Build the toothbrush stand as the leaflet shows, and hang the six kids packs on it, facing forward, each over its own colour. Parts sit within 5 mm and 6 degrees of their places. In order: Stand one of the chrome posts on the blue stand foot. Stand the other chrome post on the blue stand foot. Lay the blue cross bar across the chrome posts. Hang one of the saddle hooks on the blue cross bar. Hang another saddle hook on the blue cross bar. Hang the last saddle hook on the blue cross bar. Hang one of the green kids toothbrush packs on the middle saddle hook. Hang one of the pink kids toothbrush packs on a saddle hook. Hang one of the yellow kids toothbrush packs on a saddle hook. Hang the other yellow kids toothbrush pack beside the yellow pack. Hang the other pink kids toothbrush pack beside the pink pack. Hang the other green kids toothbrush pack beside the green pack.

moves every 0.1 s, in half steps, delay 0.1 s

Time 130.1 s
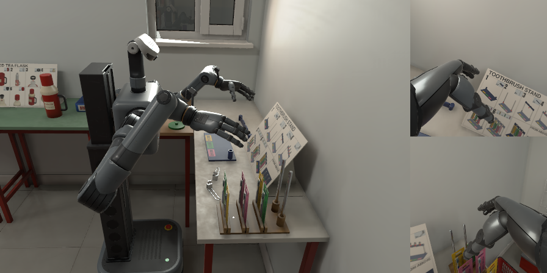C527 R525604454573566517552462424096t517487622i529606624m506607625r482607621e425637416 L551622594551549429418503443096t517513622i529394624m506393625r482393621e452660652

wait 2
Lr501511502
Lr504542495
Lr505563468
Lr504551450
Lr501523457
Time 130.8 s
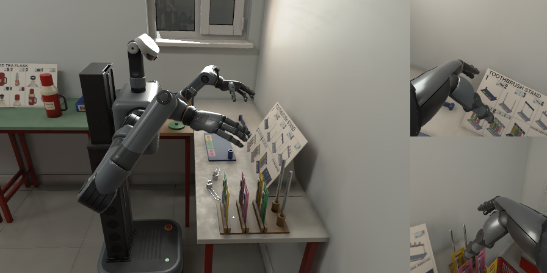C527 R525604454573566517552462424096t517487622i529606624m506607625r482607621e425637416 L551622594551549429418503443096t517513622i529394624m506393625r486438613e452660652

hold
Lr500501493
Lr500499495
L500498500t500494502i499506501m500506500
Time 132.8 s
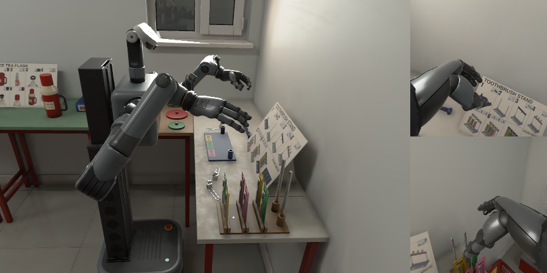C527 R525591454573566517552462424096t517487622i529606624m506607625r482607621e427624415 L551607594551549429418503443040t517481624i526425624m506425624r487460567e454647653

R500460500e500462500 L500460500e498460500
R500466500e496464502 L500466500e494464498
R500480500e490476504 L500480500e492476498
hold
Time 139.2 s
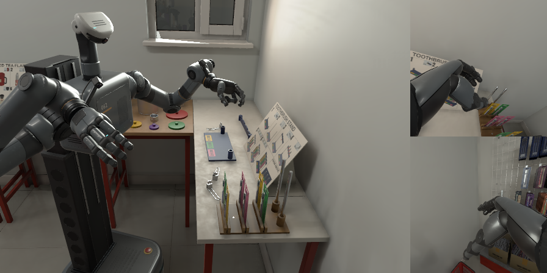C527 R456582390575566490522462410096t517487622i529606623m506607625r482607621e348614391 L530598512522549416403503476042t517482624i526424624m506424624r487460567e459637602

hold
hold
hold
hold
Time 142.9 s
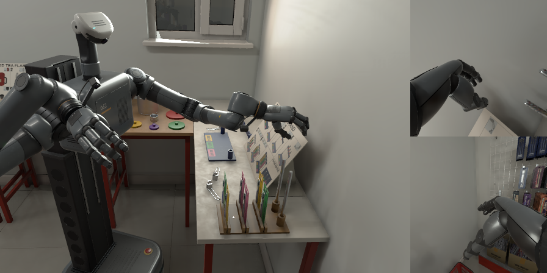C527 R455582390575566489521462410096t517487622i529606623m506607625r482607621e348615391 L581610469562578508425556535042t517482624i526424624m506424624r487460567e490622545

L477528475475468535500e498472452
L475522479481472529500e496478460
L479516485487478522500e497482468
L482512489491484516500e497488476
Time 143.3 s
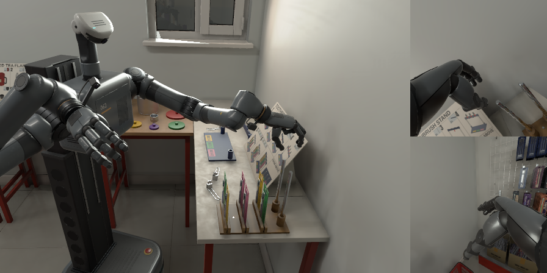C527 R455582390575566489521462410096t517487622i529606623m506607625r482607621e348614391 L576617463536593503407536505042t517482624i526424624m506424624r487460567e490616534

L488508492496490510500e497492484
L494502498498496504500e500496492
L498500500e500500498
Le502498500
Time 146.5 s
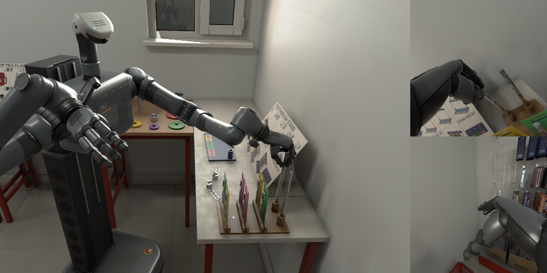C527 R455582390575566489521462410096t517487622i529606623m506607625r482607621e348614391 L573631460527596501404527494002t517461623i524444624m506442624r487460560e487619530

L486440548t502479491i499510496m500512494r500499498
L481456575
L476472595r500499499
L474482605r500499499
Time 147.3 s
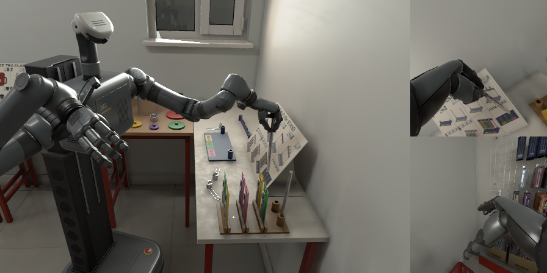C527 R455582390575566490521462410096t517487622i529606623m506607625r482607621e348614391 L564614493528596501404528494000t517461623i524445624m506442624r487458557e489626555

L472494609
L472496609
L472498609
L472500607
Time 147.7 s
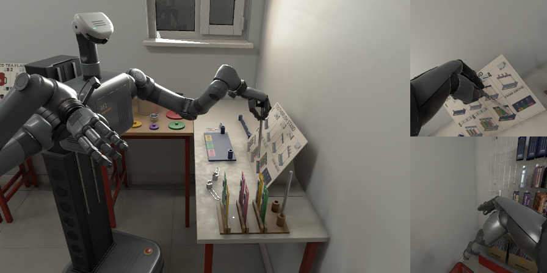C527 R455582390575566489521462410096t517487622i529606623m506607625r482607621e348615391 L558613516528596501404528494000t517461623i524445624m506442624r487458557e483632572

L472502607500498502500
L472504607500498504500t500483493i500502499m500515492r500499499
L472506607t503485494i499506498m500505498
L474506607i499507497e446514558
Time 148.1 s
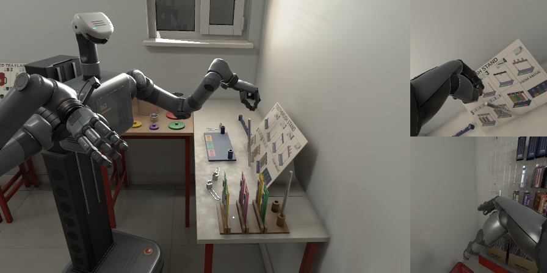C527 R455582390575566489521462410096t517487622i529606623m506607625r482607621e348615391 L552613540527596501404527493000t516455621i524447623m506449621r487458557e474637586

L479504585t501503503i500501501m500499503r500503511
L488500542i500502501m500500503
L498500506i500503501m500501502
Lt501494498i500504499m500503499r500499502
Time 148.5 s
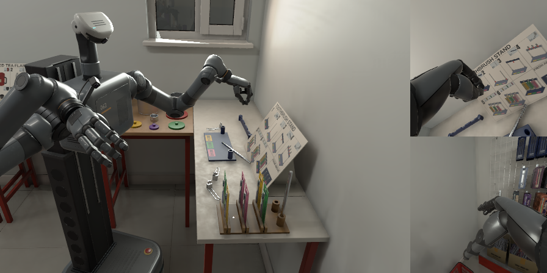C527 R455581390575566489521462410096t517487622i529606623m506607625r482607621e348614391 L548614558526596501404526493000t517457623i524446625m506448624r487460564e465640595

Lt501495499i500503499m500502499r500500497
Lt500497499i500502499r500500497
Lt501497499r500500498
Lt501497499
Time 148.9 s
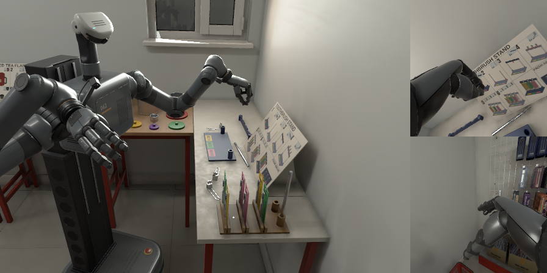C527 R455582390575566489521462410096t517487622i529606623m506607625r482607621e348614391 L548614557526597502404526493000t516458624i524447625m506449624r487460564e465640594

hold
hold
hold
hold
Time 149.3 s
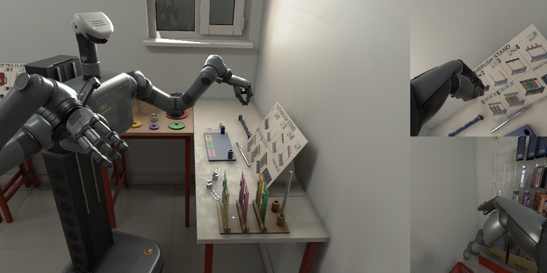C527 R455582390575566489521462410096t517487622i529606623m506607625r482607621e348614391 L548614557526597502404526493000t517458624i524447625m506449624r487460564e465640594

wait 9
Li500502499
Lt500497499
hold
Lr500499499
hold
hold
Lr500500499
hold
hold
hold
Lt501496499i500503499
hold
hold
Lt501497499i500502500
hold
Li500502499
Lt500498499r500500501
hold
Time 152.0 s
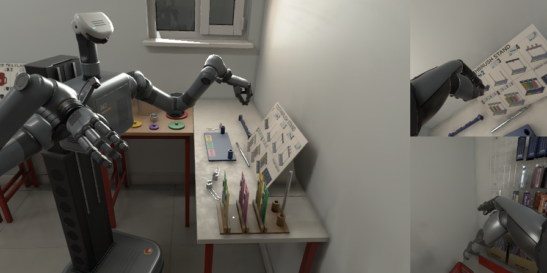C527 R455582390575566489521462410096t517487622i529606623m506607625r482607621e348614391 L548614557526597502404526493000t517458624i524447625m506449624r487459562e465640594

Lt500496498i500502499
Lt501496499m500502499
Lt500503501i500493502m500504496
Lt500519503i502479504m500512483
Lt499538502i503463502m500512465r500501502
Lt498542499i504460498m500504459r500501503
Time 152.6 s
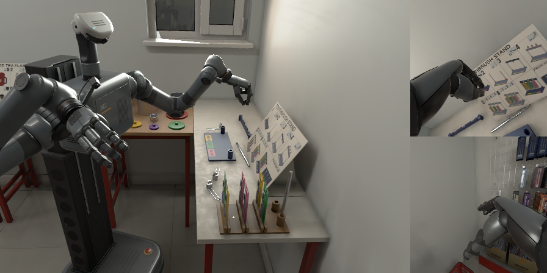C527 R455582390575566489521462410096t517487622i529606623m506607625r482607621e348614391 L548614557526597502404526493001t517463625i525438627m506454618r487459563e465640594

Lt501532497i503471495r500500503
Lt502520496i502484496r500500502
Lt502512497m500498497
Lt500507498m500498497
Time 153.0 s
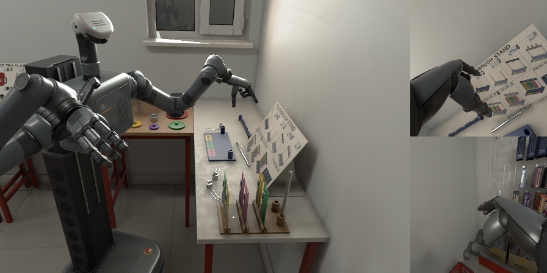C527 R455582390575566489521462410096t517487622i529606623m506607625r482607621e348614391 L548614557526597502404526493061t517506624i529399625m506458578r487460566e465640594

hold
Lt500494501i500501500
Lt500486502i500507501
L500498500t500484498i499511500
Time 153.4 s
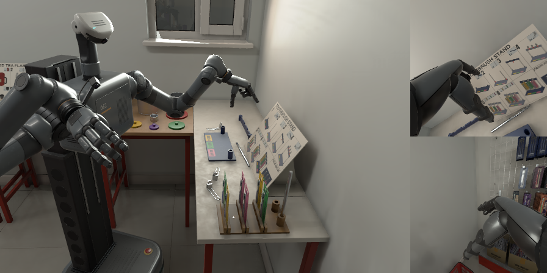C527 R455582390575566489521462410096t517487622i529606623m506607625r482607621e348614391 L548614557526597502404526493068t517511622i529398625m506456575r487460567e465640594

Lt500486493i499508499
Lt500487486i500505498
Lt500488487i500506492
Lt500489491i499511485
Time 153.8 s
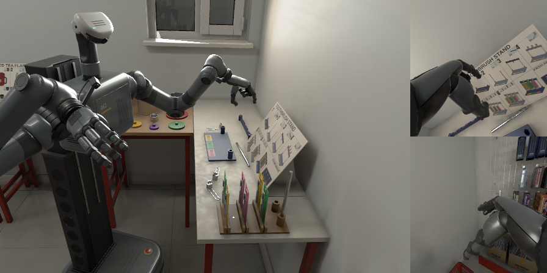C527 R455582390575566489521462410096t517487622i529606623m506607625r482607621e348614391 L548614557526597502404526493041t517490616i527410625m506456575r487460567e465640594

Lt500490497i499511486
Lt500494499i499510491
Lt500496500i499510497
Li500506499
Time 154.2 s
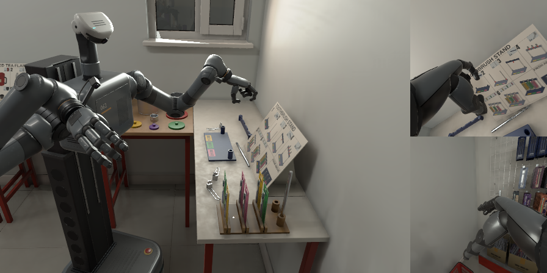C527 R455582390575566489521462410096t517487622i529606623m506607625r482607621e348614391 L548614557526597502404526493022t517478608i527424610m506456575r487460567e465640594

Li500505500
hold
Lt500499500
Lt500500499i500502499
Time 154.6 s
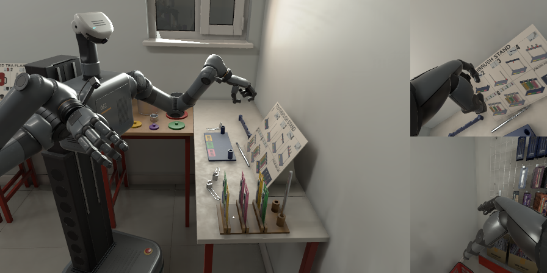C527 R455582390575566489521462410096t517487622i529606623m506607625r482607621e348614391 L548614557526597502404526493016t517476608i526432609m506456575r487460567e465640594

Lt500501500i500501500
Lt500499499i500502499
Lt500494499i499506498m500500497r500500498
Lt500499500i500499500m500501500r500499500
Lm500500501r500500501
Lr500500501
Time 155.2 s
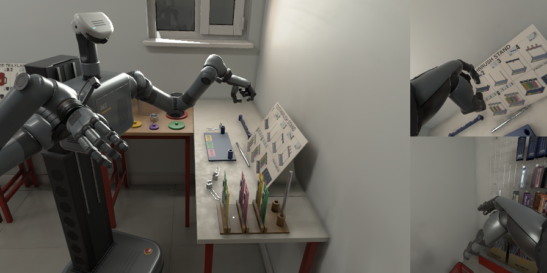C527 R455582390575566489521462410096t517487622i529606623m506607625r482607621e348614391 L548614557526597502404526493010t518473607i526437607m506456573r487460566e465640594

L500500502i500499501
L500518512500496502500
L501540524500492504500
L503562536498488506500
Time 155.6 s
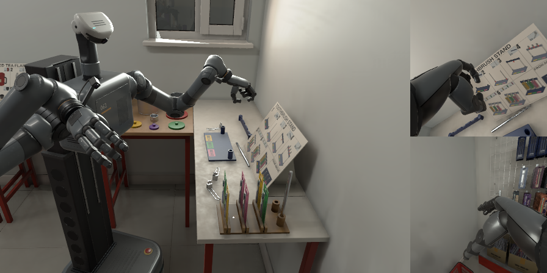C527 R455582390575566489521462410096t517487622i529606623m506607625r482607621e348614391 L548615558525597502404526492014t517475607i526433609m506456575r487460567e464640595

L504576544498484506500
L504586550500484508500
L504586550500484508500
L504586550498482508500
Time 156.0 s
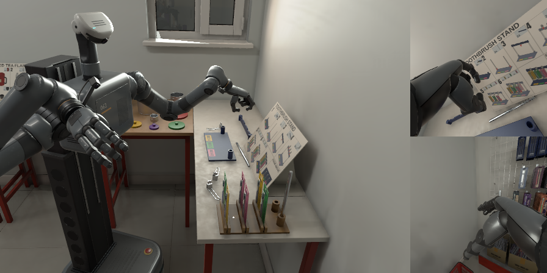C527 R455582390575566489521462410096t517487622i529606623m506607625r482607621e348614391 L549631567520598503404520482014t517475607i526433609m506456575r487460567e455646597

L502586550498482508500
L502586550498482508500
L504586552498482506500
L504586552498484506500
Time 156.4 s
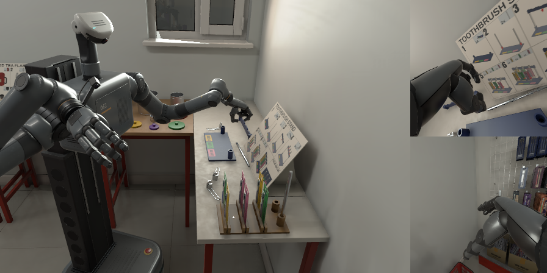C527 R455582390575566489521462410096t517487622i529606623m506607625r482607621e348614391 L549650578513599504406514468014t517475607i526433609m506456575r487460567e447651597

L504586550498484508500e476508501
L502582542498484506500e480508501
L501576534498488504500
L499564522498492502500
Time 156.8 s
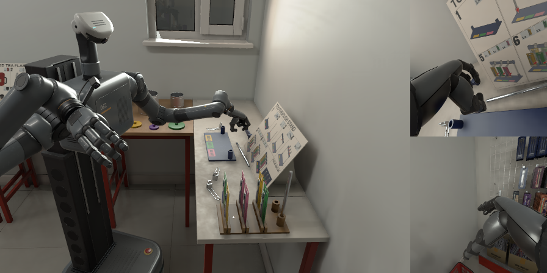C527 R455582390575566489521462410096t517487622i529606623m506607625r482607621e348614391 L550669589508600503410508457014t517475607i526433609m506456575r487460567e441653597

L502546510
L500524502
L500508500
L500500500
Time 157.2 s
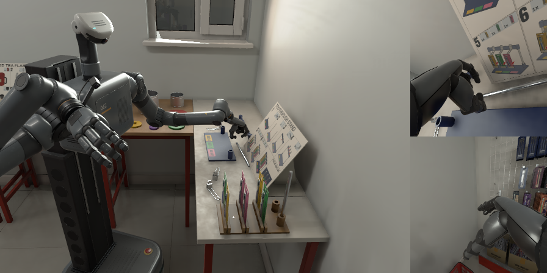C527 R455582390575566489521462410096t517487622i529606623m506607625r482607621e348614391 L550679592507600502412507453014t517475607i526433609m506456575r487460567e439655596

hold
L500500500t500499501i500501500
L500510500500500502500t500498500i500502499m500500499
L498522502t500499500i500501500
L500528502
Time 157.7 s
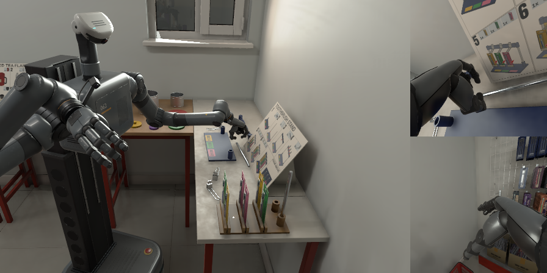C527 R455582390575566489521462410096t517487622i529606623m506607625r482607621e348614391 L550681592506600502412506453012t517473608i526434609m506456575r487460567e439655595

L500532502
L500528500m500500501
L498524500
L500514500
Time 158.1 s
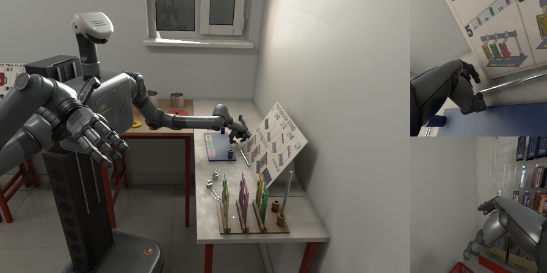C527 R455582390575566489521462410096t517487622i529606623m506607625r482607621e348614391 L550687592506600502412506454012t518473607i526434609m506456575r487460567e438656594

L500506500
hold
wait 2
L500502500
L500506500
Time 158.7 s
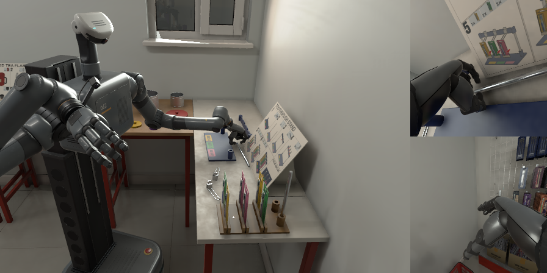C527 R455582390575566489521462410096t517487622i529606623m506607625r482607621e348614391 L550689592506600502412506454012t518473607i526434609m506456575r487460567e437656594

L500510500
L500500500
hold
hold
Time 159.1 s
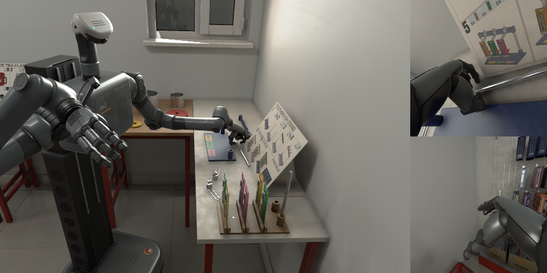C527 R455582390575566489521462410096t517487622i529606623m506607625r482607621e348614391 L550689592506600502412506453012t517473607i526434609m506456575r487460567e437656594

hold
hold
hold
L504500502t500497500i500503500
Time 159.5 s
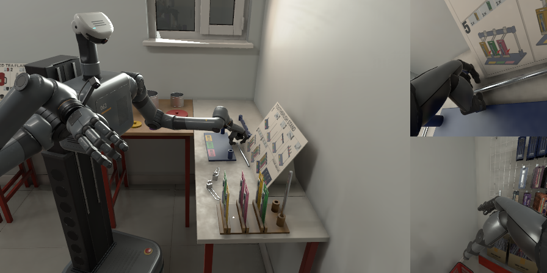C527 R455582390575566489521462410096t517487622i529606623m506607625r482607621e348614391 L550689592506600502412506453012t517473607i526434609m506456575r487460567e437656594

L506500502500504500500t500497499i500503498m500500499r500500499
L508498502t501492498i500507497m500500497r500500497
L508498500502504500500t501488496i499511495
Lt501488496i499510496m500500497r500500497
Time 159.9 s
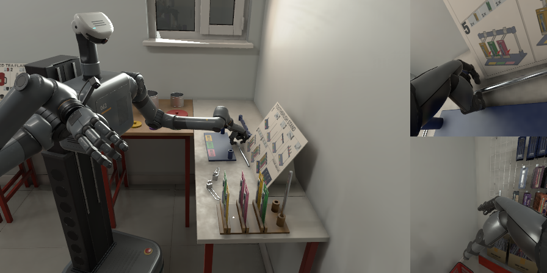C527 R455582390575566489521462410096t517487622i529606623m506607625r482607621e348614391 L551689592506600502411506455007t518470607i525438607m506456574r487460566e438656594

Lm500500497r500500497
Lt499509504i501492505m500500503r500500503
hold
Lt499509503
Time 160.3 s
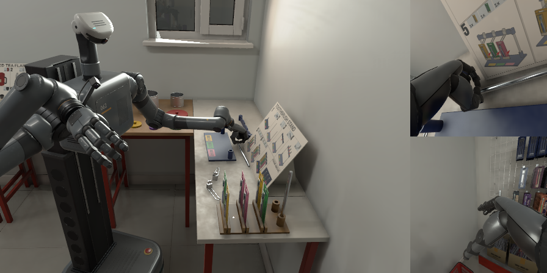C527 R455582390575566489521462410096t517487622i529606623m506607625r482607621e348614391 L552689592506600503410506456000t518461604i525445605m506456571r487460563e439656594

L500502500m500500501
L500508500t500503501i500499500
L500512500
L500500500
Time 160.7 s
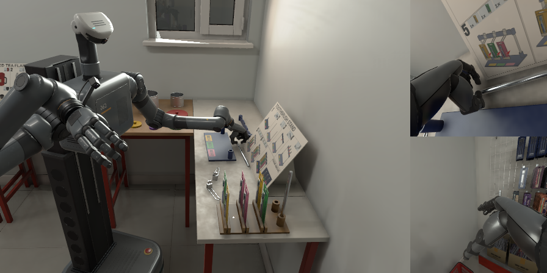C527 R455582390575566489521462410096t517487622i529606623m506607625r482607621e348614391 L552689592506600503410507456006t517469606i525438609m506456575r487460567e439656594

Lt500503503
hold
Lt500500501
Lt500499499
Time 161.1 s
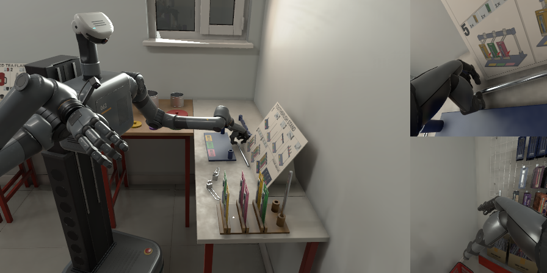C527 R455582390575566489521462410096t517487622i529606623m506607625r482607621e348615391 L552689592506600503410506456008t517472608i525438609m506456575r487460567e439656594

hold
Lt500499499
L498500500
L494500500
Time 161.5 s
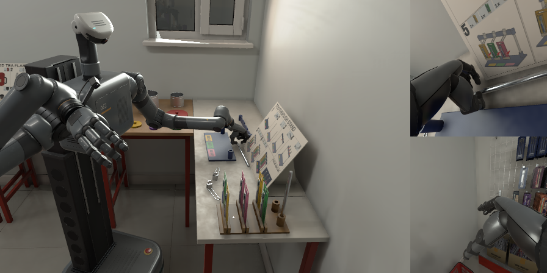C527 R455582390575566489521462410096t517487622i529606623m506607625r482607621e348614391 L552689592506600503410506456007t517471608i525438609m506456575r487460567e439656594

L494504500
L498506500
L502506500
L506504500
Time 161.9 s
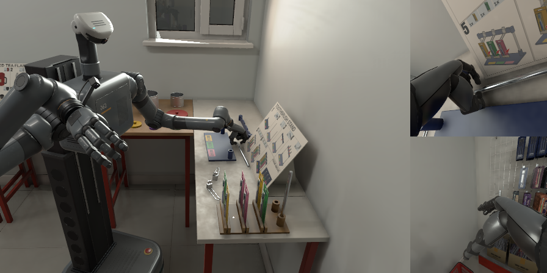C527 R455582390575566489521462410096t517487622i529606623m506607625r482607621e348614391 L551689592506600503410506456007t517470607i525438609m506456575r487460567e438656594

L506506500
hold
L502504500
L500504500
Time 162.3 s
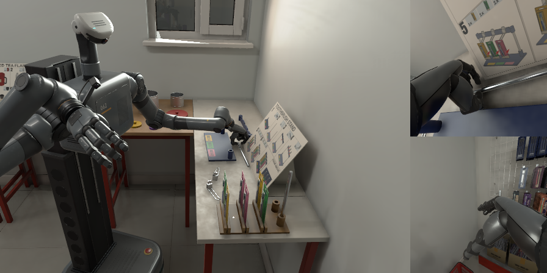C527 R455582390575566489521462410096t517487622i529606623m506607625r482607621e348614391 L552690592506600503410506456007t517470607i525438609m506456575r487460567e439656594

hold
hold
Lt500496501i499505500
hold
L500502502t500496500i499505500
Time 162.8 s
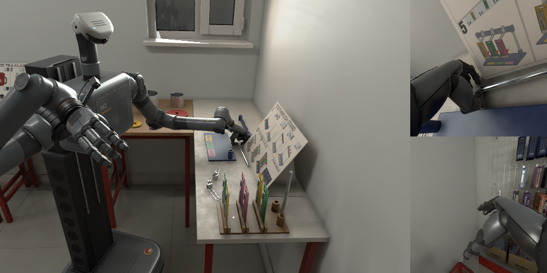C527 R455582390575566489521462410096t517487622i529606623m506607625r482607621e348614391 L552690592505600503410506456004t517468608i525440609m506456575r487460567e439656594

Lt500497500i499505500
L500500500t500500499i500503500
Li500502498m500500499
L500502500t501497498i500503497m500500497r500500497
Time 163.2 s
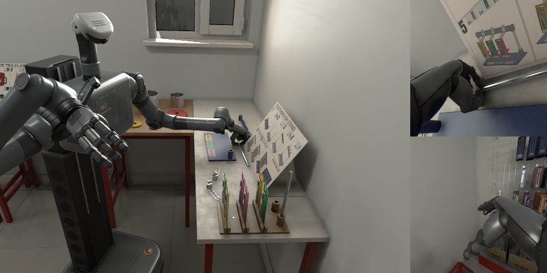C527 R455582390575566489521462410096t517487622i529606623m506607625r482607621e348614391 L552690592506600503410506456000t517466608i525444610m506456575r487460567e439656594

L500502500t501496498
L500502500t501495498i500504498m500500497r500500497
Lm500500497r500500497
L500502500m500500497r500500497
